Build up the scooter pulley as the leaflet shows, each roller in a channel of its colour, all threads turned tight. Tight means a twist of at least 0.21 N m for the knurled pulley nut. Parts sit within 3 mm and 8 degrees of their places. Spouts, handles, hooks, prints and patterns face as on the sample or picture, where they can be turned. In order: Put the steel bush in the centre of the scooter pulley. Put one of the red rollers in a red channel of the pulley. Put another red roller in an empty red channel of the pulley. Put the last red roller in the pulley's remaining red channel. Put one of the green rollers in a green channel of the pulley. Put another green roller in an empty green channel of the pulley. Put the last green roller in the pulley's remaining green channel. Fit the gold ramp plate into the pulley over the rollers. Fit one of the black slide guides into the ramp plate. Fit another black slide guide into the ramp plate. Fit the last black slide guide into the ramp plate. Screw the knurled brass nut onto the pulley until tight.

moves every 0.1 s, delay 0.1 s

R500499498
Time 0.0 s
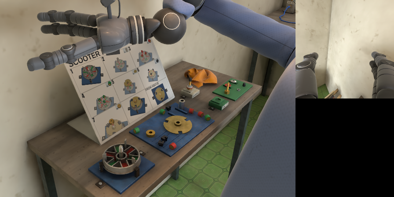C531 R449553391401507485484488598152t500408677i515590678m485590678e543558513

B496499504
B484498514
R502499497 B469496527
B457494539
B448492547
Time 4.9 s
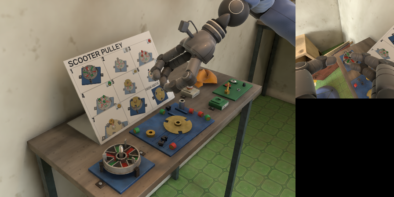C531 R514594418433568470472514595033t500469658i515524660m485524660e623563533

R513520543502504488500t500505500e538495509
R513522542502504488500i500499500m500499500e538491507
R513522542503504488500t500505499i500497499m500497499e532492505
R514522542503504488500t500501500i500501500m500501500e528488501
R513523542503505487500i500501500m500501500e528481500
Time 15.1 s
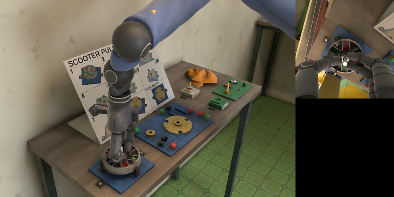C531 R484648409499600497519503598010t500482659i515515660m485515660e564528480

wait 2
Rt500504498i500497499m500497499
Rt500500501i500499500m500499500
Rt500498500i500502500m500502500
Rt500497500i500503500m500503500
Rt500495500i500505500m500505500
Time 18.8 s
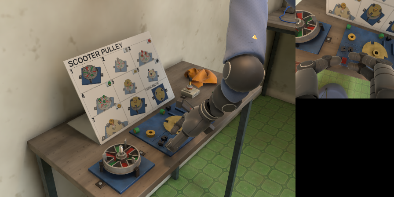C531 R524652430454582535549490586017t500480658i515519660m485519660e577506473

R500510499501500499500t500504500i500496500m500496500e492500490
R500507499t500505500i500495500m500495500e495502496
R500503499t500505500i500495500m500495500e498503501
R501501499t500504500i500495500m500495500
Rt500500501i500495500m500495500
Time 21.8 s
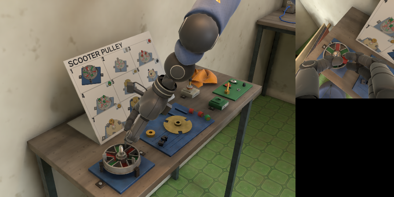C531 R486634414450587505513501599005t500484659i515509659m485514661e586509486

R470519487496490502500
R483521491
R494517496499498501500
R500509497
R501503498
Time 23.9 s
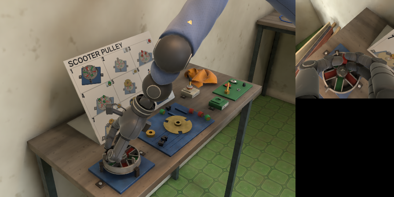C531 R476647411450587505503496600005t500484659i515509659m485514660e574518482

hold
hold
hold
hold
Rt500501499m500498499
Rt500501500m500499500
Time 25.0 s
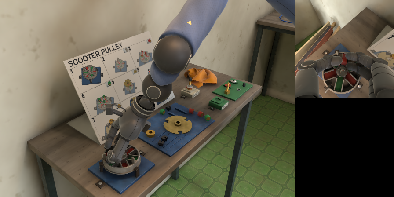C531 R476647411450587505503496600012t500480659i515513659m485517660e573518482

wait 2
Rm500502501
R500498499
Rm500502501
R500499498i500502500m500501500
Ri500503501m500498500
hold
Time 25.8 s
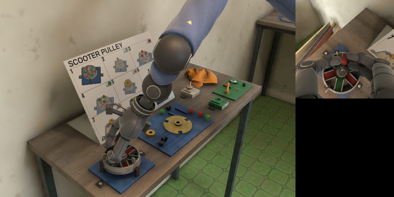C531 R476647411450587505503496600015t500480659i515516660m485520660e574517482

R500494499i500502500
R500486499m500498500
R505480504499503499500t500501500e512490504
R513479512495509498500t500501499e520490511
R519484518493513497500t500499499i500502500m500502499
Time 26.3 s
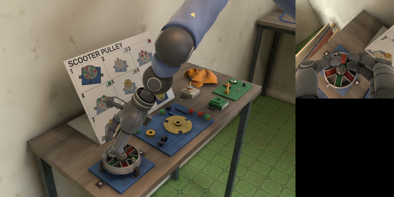C531 R479640413452587506509499600014t500480659i515517660m485517660e579513484

R522490522492514496500m500502500
R523495523492515496500t500499500
R523498523492516496500
R522499522492516495500e521504521
R522500522493516495500e521504519
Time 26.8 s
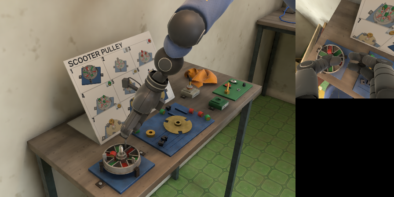C531 R491638426459591504538513592017t500479658i515519660m485519660e592514496

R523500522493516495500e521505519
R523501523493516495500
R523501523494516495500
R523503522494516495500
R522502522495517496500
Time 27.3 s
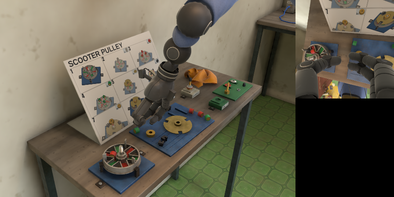C531 R504639439468595503565519574017t500479659i515519660m485519660e604517506

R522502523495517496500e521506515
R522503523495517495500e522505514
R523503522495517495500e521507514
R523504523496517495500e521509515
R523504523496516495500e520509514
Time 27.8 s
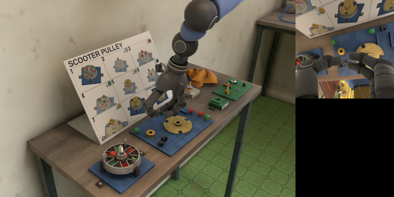C531 R517641452477597502586519547017t500479659i515519660m485519660e616520513

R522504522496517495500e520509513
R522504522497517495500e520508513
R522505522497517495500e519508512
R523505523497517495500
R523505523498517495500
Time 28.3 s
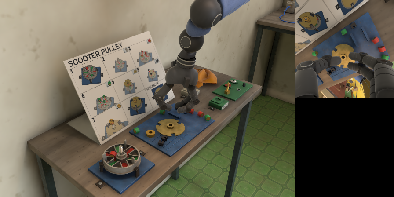C531 R530644465486599501598513516017t500479659i515519660m485519660e628524520

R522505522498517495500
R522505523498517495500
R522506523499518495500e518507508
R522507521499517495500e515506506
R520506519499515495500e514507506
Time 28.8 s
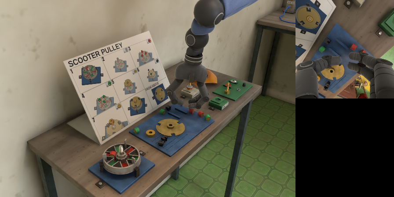C531 R542648478495600500598505483017t500479659i515519660m485519660e638529525

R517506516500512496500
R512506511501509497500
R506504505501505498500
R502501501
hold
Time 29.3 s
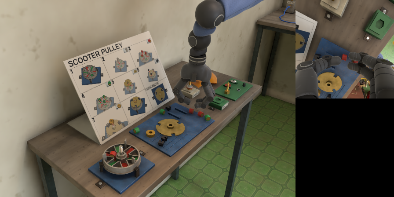C531 R548651484500600500595500469017t500479659i515519660m485519660e641531526

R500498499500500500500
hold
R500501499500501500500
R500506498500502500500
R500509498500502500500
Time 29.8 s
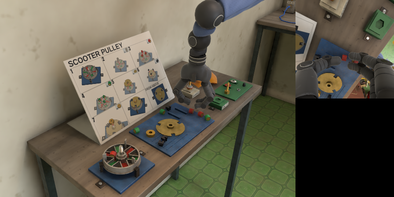C531 R548653484500600500595500468017t500479659i515519660m485519660e641532527

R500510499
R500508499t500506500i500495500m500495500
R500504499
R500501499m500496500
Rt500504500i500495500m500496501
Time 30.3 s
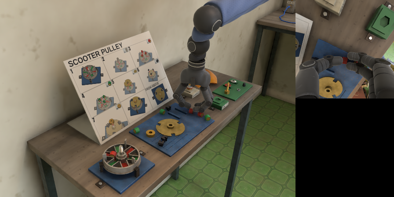C531 R548656484500600499594500467008t500484659i515515660m485514659e640534528

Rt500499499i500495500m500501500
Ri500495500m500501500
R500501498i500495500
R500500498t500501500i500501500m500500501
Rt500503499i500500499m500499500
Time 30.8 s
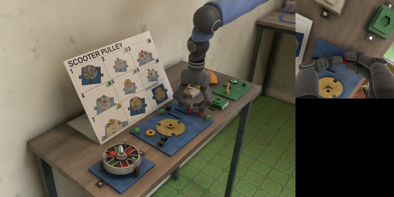C531 R548656484500600499594499467006t500483658i515509660m485514659e640534528

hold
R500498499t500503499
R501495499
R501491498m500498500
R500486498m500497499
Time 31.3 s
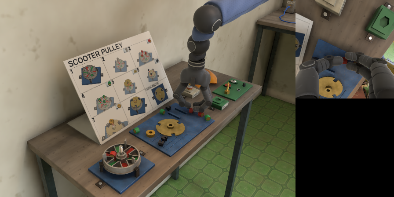C531 R548655484500600499594500467005t500485658i515509659m485515660e641533528

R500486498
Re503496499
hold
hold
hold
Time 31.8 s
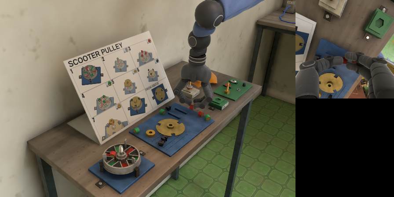C531 R548652484500600500594500467005t500485658i515509659m485515660e641531527

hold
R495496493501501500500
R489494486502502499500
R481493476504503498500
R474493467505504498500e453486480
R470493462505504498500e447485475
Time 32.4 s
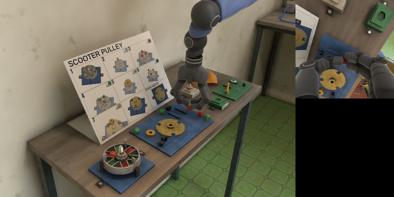C531 R542650477502600504593499464005t500485658i515509659m485515660e627526521

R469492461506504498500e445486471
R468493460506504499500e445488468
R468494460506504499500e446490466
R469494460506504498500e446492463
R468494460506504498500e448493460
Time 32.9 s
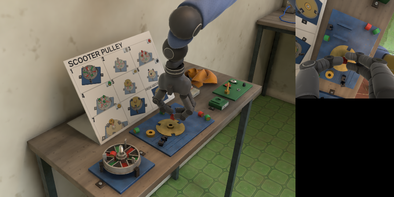C531 R524647456506599514590500456005t500485658i515509659m485515660e596519502

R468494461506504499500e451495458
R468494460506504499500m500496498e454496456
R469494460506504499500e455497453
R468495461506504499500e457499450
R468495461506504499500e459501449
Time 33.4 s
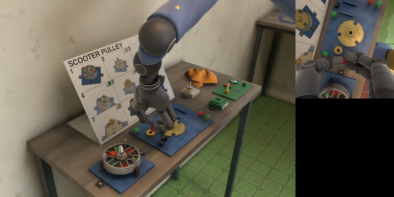C531 R507644436512596524586502449005t500485658i515509659m485515660e570516476

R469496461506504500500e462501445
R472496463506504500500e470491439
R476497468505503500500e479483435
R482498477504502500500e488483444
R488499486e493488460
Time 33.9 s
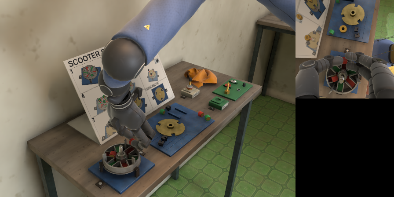C531 R491643417516593533583506444005t500484659i515509659m485515660e556510444

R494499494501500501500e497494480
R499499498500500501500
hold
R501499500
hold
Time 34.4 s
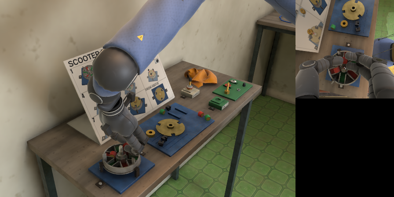C531 R489643415516593534582507443005t500484659i515509659m485515660e555508439

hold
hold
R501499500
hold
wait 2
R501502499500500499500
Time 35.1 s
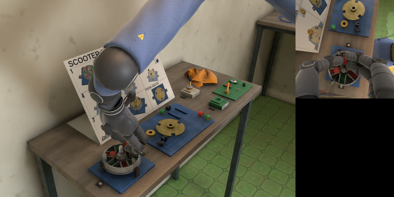C531 R489643415516593534582507444005t500484659i515509659m485515660e555508439

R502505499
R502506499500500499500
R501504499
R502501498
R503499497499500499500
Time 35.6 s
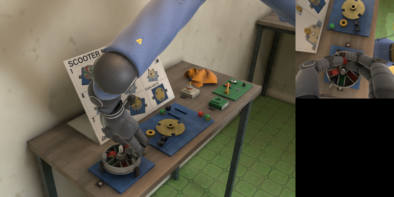C531 R489646415517593534582506443005t500484659i515509659m485515660e554510439

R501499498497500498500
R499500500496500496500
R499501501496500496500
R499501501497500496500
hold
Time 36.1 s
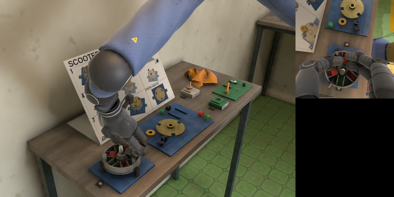C531 R489646415522593528582498443005t500484659i515509659m485515660e553512441

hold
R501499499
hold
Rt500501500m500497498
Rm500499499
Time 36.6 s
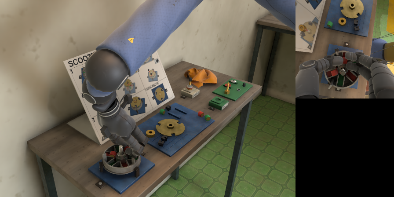C531 R489646415523593528582496443005t500484659i515509659m485515660e553512441

Rt500499500i500501500m500501500
Rt500498499i500503500m500503500
Rt500496499i500504500m500504500
Rt500497500i500506500m500502500
Ri500505501
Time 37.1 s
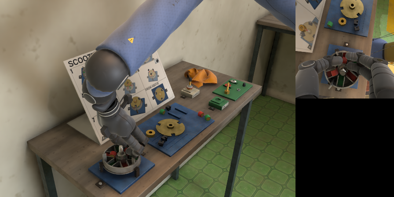C531 R489646415523593528582496443011t500482658i515512659m485517660e553512441

Ri500504501
hold
hold
R501498499
hold
hold
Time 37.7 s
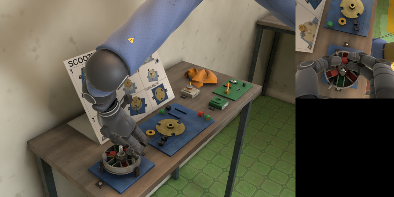C531 R489646415523593528582496443014t500480659i515517660m485517660e553512441

hold
R500490499e505489491
R503483502e511479485
R516485513501501499500e515481499
R529493525501501498500t500499500i500502500m500502500e516488516
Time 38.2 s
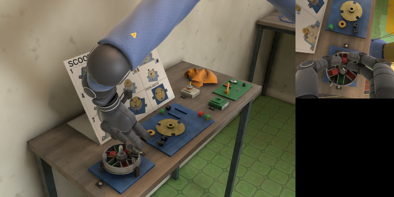C531 R492641417524593529582496443014t500480659i515517660m485517660e557505438

R535498534502501497500
R537501536502501496500
R537502535502501496500
R537503534503501497500e516495523
R537503534503501497500e515495520
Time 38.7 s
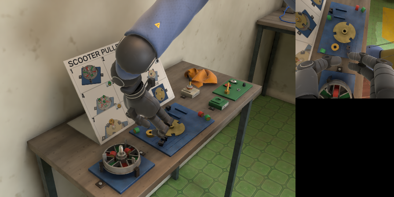C531 R512643436529590531581494442017t500480659i515519660m485519660e568501452

R538503534503501496500e515497521
R538504534503502496500e514499521
R537505534503502496500e514499521
R537504534503501496500e514499520
R537505533503501496500e515500520
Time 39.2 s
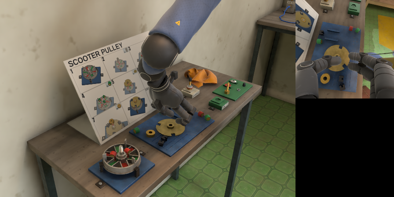C531 R533645456536587535579492439017t500480659i515519660m485519660e578498465

R536505533503501497500e515501520
R536505533503501497500e515501520
R533505531503501497500e512502518
R529506526502501497500e510504515
R522505519502501497500
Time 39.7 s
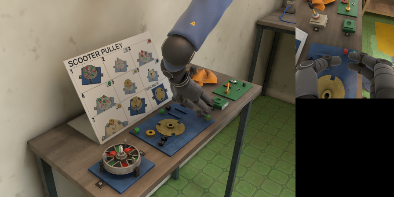C531 R552649474541583537577490438017t500480659i515519660m485519660e587498475

R514503512
R506501505
hold
hold
hold
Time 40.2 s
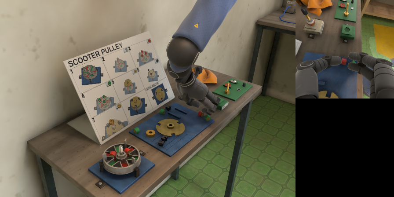C531 R556651477542582538577490437017t500480659i515519660m485519660e588499477

hold
R501503498
R501508498501501500500
R500511498
R500511498t500505500i500496500m500496500
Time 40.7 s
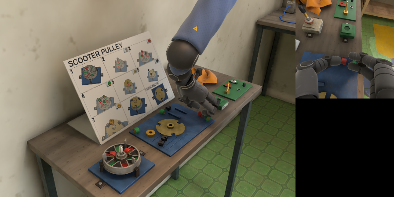C531 R556654477543582538576490436017t500480659i515519660m485519660e585502478

R500507499t500506500i500495500
R500502499i500495500m500496500
Rt500504500i500495500m500495500
R501499498t500498500i500495500
Ri500495500m500501500
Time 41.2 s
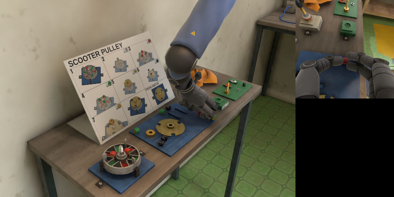C531 R556656477543582538576490436006t500485659i515512660m485515660e584503478

Ri500495500
Rt500502499i500500499m500499499
R500499499t500503499i500500499m500497499
Rt500503499m500496499
R500498499t500501500i500500501m500499500
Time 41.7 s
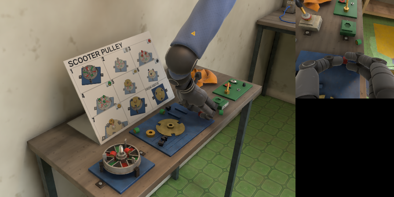C531 R556656477543582538577490436005t500484658i515509659m485515660e584503478

R500496499t500502499i500499500m500498499
R500493499
R500488498t500503499i500498499
R501485498
R501489499m500497499
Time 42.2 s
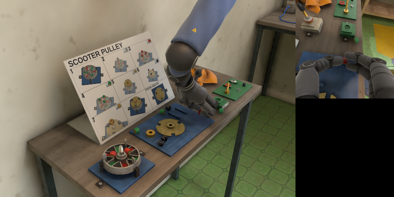C531 R556652477542582538577490436004t500485659i515508659m485515660e587501478

R500495499
R499499499500500499500
hold
R500499498
hold
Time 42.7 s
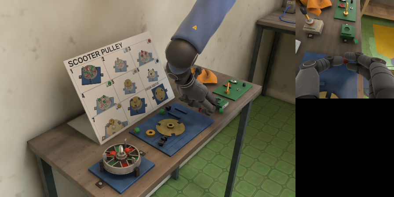C531 R556651477543582538576489436004t500485659i515507659m485515661e587500477

hold
R497495495500503502500e501498499
R493491490500506503500
R488488485500510505500
R483487481500513507500
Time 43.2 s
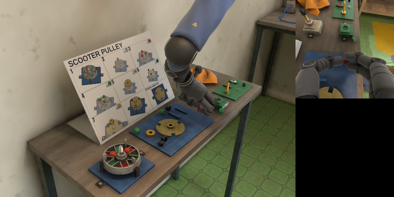C531 R553648473543584535571493430004t500485659i515507659m485515661e588499477

R481488479500515507500
R480488477500516507500
R480489477500517506500e499503502
R480489477499517506500e499503503
R480490476499517506500
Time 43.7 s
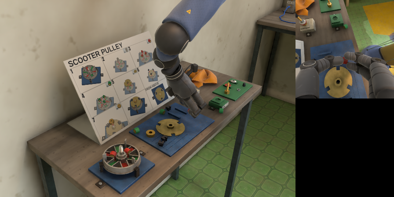C531 R542643461541589522547500412003t500485659i515507659m485515661e588499478

R480490477499517505500
R480491477499517504500
R479491477499518504500
R480491477499518504500e496509505
R481492477499518503500
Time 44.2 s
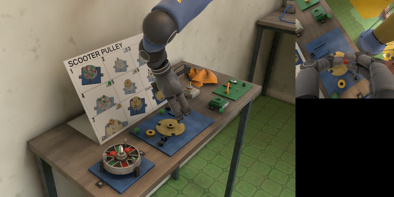C531 R530638449539592508515502401003t500485659i515507659m485515661e587503480

R480492477499517503500
R480493477499517502500
R480493476499518502500
R480494476498518501500e492512506
R480494477498518501500e494503498
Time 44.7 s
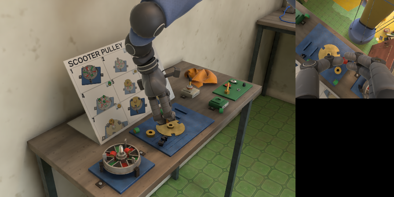C531 R519634437536593494482501402003t500485659i515507659m485515661e583509483

R480494477498518501500e494503497
R481495476499518500500m500496498
R480495477498518499500
R480497477498518499500
R480497477498517498500
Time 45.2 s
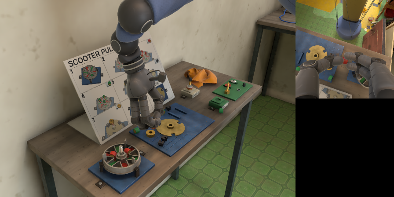C531 R507632425533592480450499414003t500485659i515507659m485515661e578515484

R480498476498517498500
R480499476498518497500e488523507
R480501477497518497500e488524507
R480502476497517497500
R480505477497517496500
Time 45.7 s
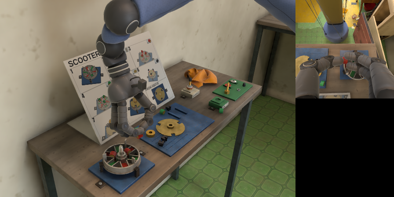C531 R496632412530589466425500434003t500485659i515507659m485515661e571527486

R480508477497517495500
R482513479497516495500
R485518481498513496500
R491519487499508498500
R495516493499504500500
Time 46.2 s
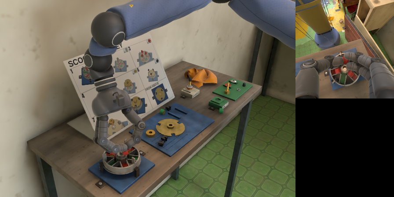C531 R487640402528585456411506455003t500485659i515507659m485515661e563543489

R499509497
hold
hold
R501502499
R502504500500501501500
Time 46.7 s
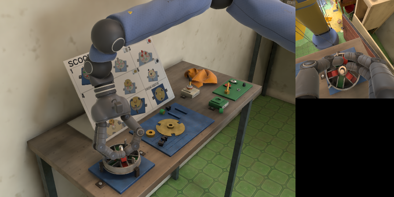C531 R487643402527585454410505456003t500485659i515507659m485515661e563546490

R502505500
R501503499
R499501498
R498500497500499501500e499498498
R500500498499499504500
